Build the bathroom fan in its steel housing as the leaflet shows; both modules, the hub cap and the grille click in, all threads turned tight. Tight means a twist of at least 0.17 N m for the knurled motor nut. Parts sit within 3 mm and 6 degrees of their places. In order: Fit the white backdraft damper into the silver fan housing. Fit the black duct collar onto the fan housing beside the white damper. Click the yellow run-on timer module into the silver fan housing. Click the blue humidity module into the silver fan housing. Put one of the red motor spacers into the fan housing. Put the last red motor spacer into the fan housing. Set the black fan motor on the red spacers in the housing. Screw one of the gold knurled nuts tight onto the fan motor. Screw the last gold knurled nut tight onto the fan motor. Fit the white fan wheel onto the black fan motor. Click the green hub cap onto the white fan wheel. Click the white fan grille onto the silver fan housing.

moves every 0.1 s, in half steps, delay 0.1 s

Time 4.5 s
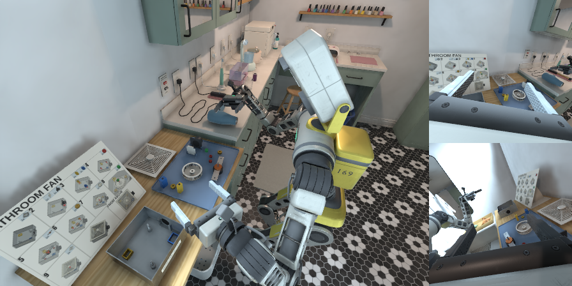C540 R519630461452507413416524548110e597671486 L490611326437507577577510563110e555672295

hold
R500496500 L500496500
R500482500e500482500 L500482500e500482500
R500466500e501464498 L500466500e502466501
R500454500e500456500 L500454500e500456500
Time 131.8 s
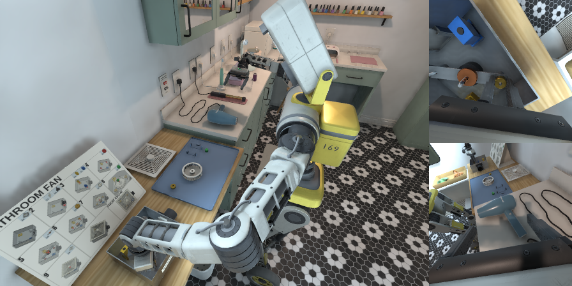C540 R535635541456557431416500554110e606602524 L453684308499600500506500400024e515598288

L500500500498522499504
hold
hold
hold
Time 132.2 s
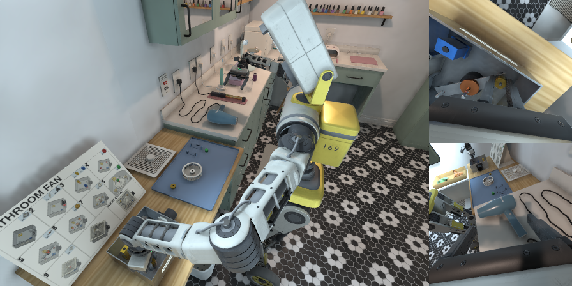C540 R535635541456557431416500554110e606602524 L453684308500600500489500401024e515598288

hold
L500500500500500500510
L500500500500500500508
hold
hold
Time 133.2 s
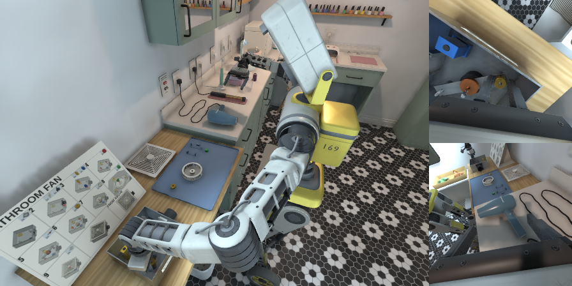C540 R535635541456557431416500554110e606602524 L453684308501600500502500400032e514598289

L500498500500400500500
L500500500500398500500
L500500500500398500500
L500500500500398500500
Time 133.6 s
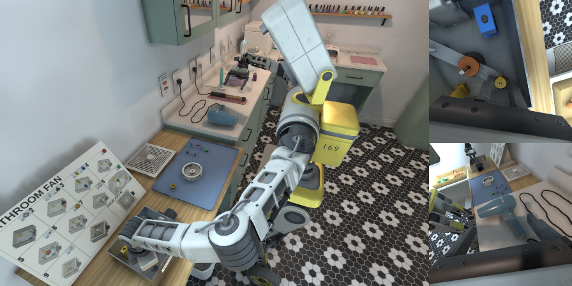C540 R535635541456557431416500554110e606602524 L452684308500600500571500429032e514598289

L500500500498398499500
L500500500498398499500
L500500500500398500500
L500498500500398500500e498494499
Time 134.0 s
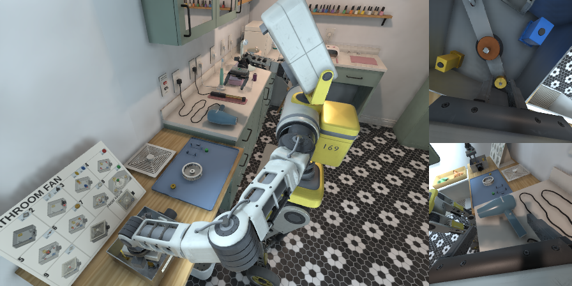C540 R535635541456557431416500554110e606602524 L452684308501600500599499490032e514598289

L500498500500400500500
L500500500499400502500
L501500498500398500500
L500500500500398500500
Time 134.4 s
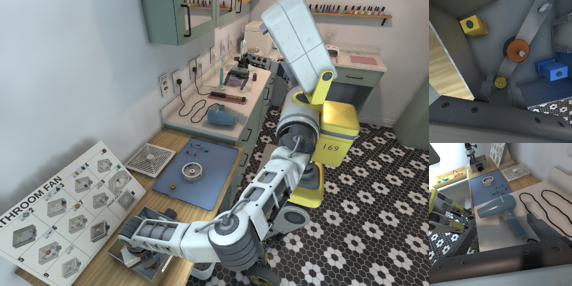C540 R535635541456557431416500554110e606602524 L453683308500600500572500569032e515597289

L500500500498398499500
L500500500498398499500
L499498502500398500500e498494499
L500500500500422500500
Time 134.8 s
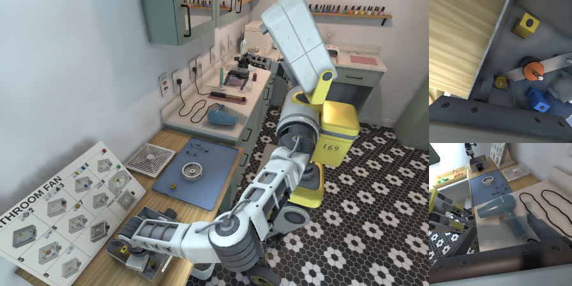C540 R535635541456557431416500554110e606602524 L453683308501600500503500600032e514597289

L500500500500464500500
hold
hold
L500500500500500500493
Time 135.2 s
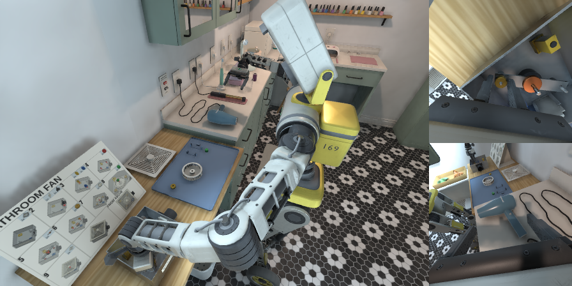C540 R535635541456557431416500554110e606602524 L453683308501600500477500597032e514597289

hold
L500500500500500500493
hold
L500500500500500500493
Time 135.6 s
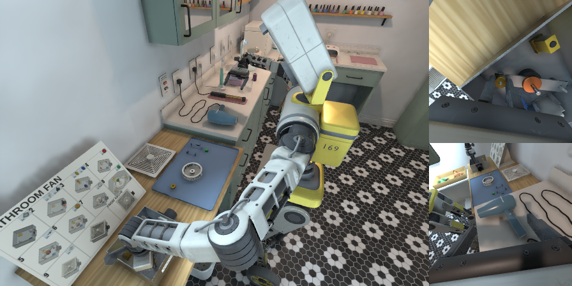C540 R535635541456557431416500554110e606602524 L453683308501600500477500597023e514597289

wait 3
L500500500500544500500
L500500500500582500500
L500500500500562500504
L500500500500524500500
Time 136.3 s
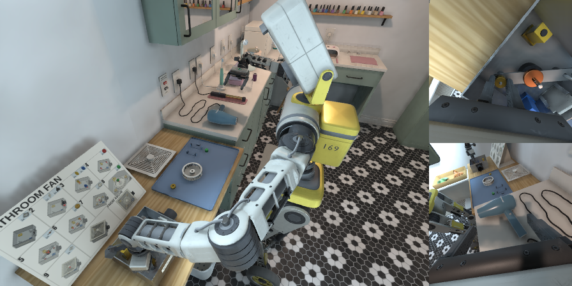C540 R535635541456557431416500554110e606602524 L453683308501600500512500599024e514597289

hold
hold
hold
hold
L500500500500544500500
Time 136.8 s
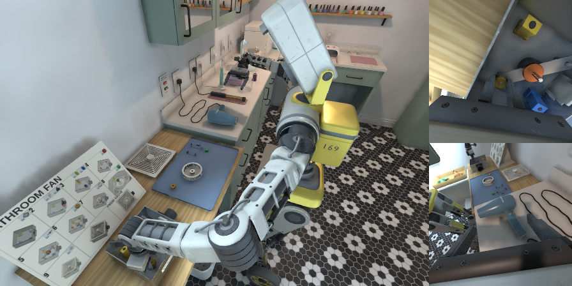C540 R535635541456557431416500554110e606602524 L453683308501600500517500599024e514597289

L500500500500582500500
L500500500500560500500
hold
L500500500500506500500
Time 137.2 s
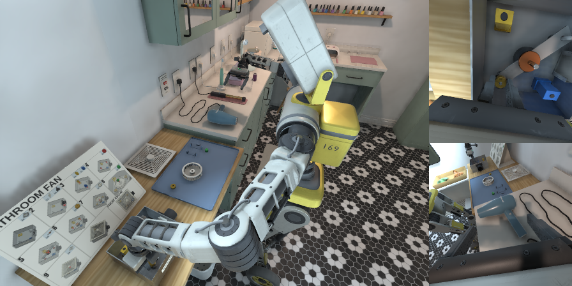C540 R535635541456557431416500554110e606602524 L453683308501600500553500585023e514598289

hold
hold
L500500500500500500510
L500500500500500500509
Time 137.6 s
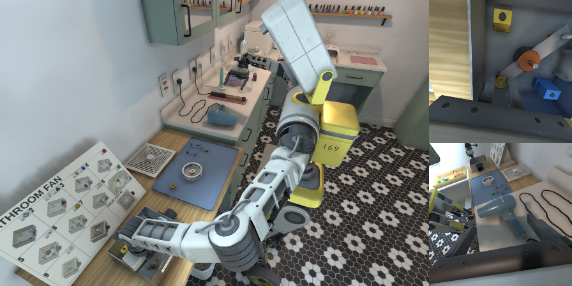C540 R535635541456557431416500554110e606602524 L453683308501600500554500584029e515598289

hold
hold
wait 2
L500500500500470500500
L500494500500442500500
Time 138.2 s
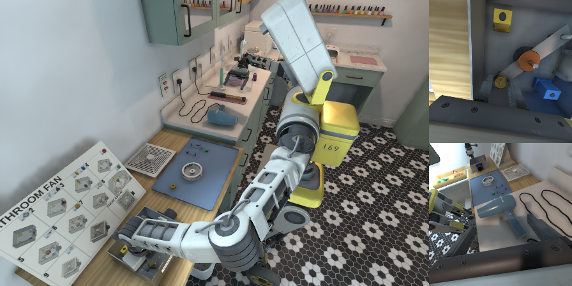C540 R535635541456557431416500554110e606602524 L452683308500600500546500589032e515598289

L501472503500454500500
L500448511500478500500
Re500502500 L501446530500480500500e503482497
L501458552500472500500
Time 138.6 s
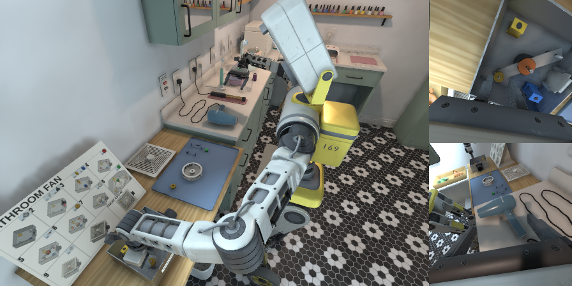C540 R535634541456557431416500554110e606602524 L453676310500600500523500597032e516597287

L502474561500466500500
L504486562500464500500
L502490561500464500500
L502494561500464500500
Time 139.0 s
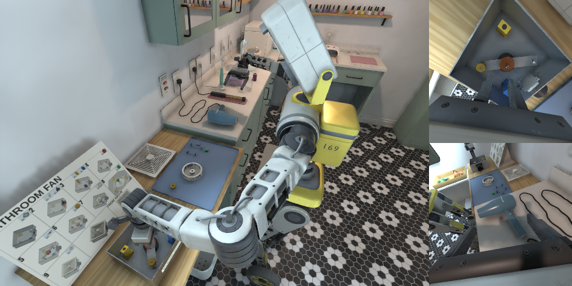C540 R535635541456557431416500554110e606602524 L453670325500600500494500600032e513594290

L502498561501464498500
L502498561503464499505
L502500561502464501500
L502500561500464500503
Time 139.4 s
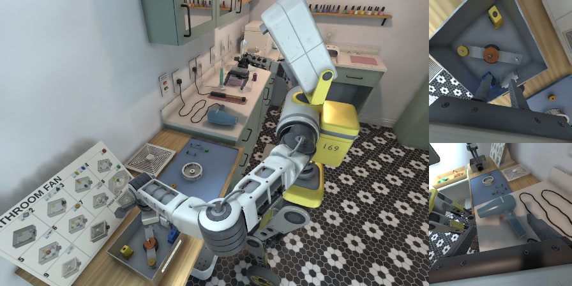C540 R535635541456557431416500554110e606602524 L454670337500600501470500596037e509594294

L502500561500464500500
L502500561500464500503e473492532
L502500561500464500500e471488536
L502498561500464500503
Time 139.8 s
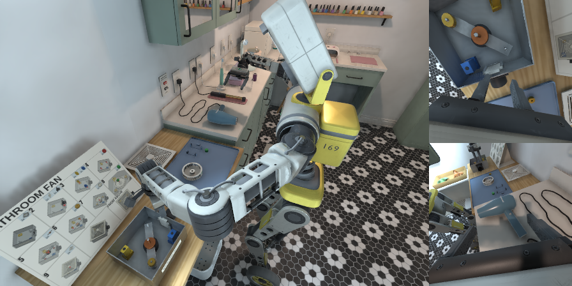C540 R535635541456557431416500554110e606602524 L455670352500600500443500582043e502592302

L505500560500464500500
L502500561500464500503
L502500561500464500500
L502500561500464500503
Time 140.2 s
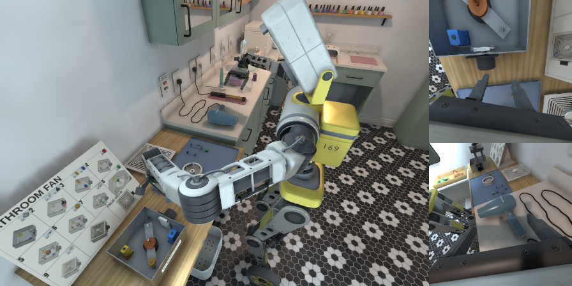C540 R535635541456557431416500554110e606602524 L455670366500600500422500563049e496592311

L502502561502464501500
L502504561502464501500
L503508559500464500500
L503514559500464500500
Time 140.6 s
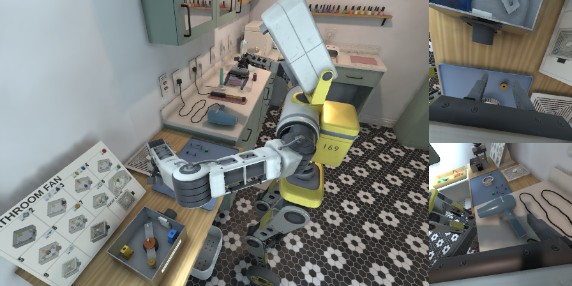C540 R535634541456557431416500554110e606602524 L456671379500600500408500539052e491592320

L503524559500464500500
L502534556500466500500
L501544541500476500500
L502546522502486501500e493516529
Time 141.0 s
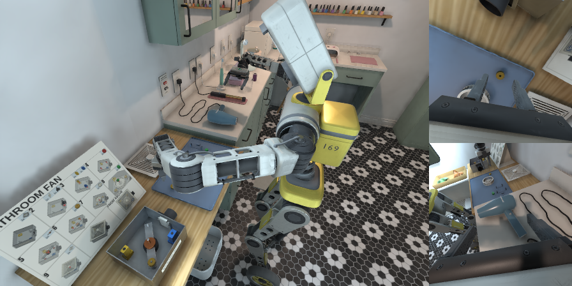C540 R535635541456557431416500554110e606602524 L457678391500600500401500516052e488596331

L501534509e495512518
L499518502
L500508500
hold
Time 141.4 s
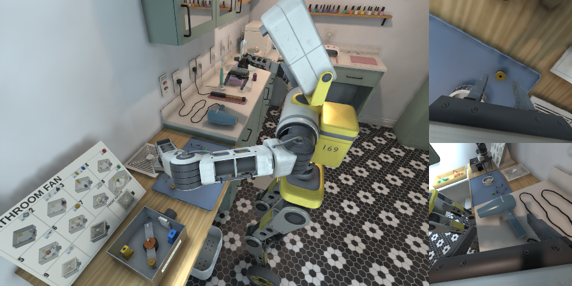C540 R535634541456557431416500554110e606603524 L457683392500600501401500514052e488598333

hold
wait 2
L500520500498500499488
L500538500
L500538500
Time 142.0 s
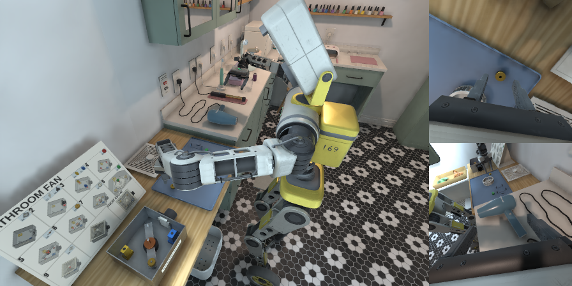C540 R535634541456557431416500554110e606603524 L457686392500600500401500514040e488600335

L500526500
L500512500
L500504500
hold
